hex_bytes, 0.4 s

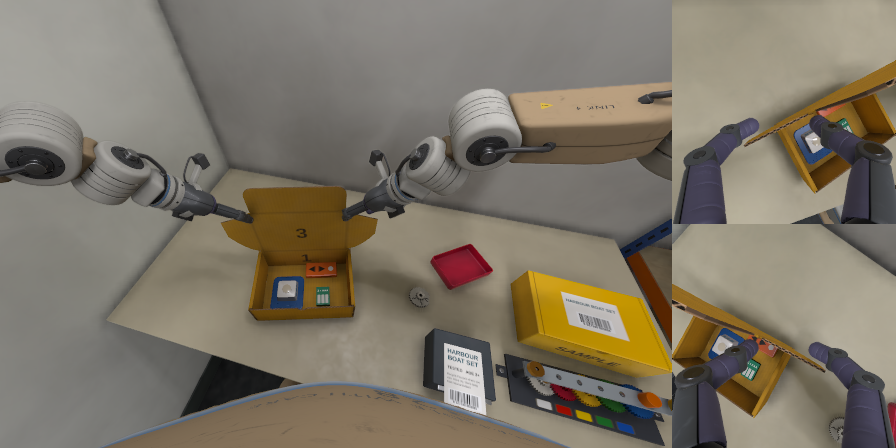R 54 430 368, -39 85 35, 86 20 47, 50, tips 0 -34 146, 0 33 146. L -225 430 359, 37 85 38, 89 -20 -41, 50, tips 0 34 146, 0 -33 147. Base. Head 0 52. Camera 659, 0 79 62, 100 0 0

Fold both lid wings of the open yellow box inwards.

7A58138A87BB7F195099F8008008008008008007A27E08A78488056BF99E800800800800800800800800800800800
